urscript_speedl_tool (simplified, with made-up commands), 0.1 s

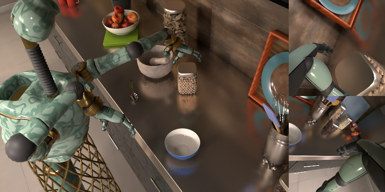R -168 735 618, 0 100 0, 97 0 -26, 81, tips 13 -10 103, 18 89 104, 3 90 105. L 106 916 1172, 0 100 9, -100 0 -2, 81, tips 13 23 96, 18 -102 96, 3 -102 98. Camera 1092, -8 69 72, 99 11 0

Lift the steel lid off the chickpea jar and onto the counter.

right: speedl(in_tool([0.000, 0.000, 0.000, 0.00, 0.00, 0.00]), a=5)
right: rq_move(0)
right: set_thumb([0.000, 0.000, 0.000])
right: set_index([0.000, 0.000, 0.000])
right: set_middle([0.000, 0.000, 0.000])
left: speedl(in_tool([0.000, 0.000, 0.000, 0.00, 0.00, 0.00]), a=5)
left: rq_move(0)
left: set_thumb([0.000, 0.000, 0.000])
left: set_index([0.000, 0.000, 0.000])
left: set_middle([0.000, 0.000, 0.000])
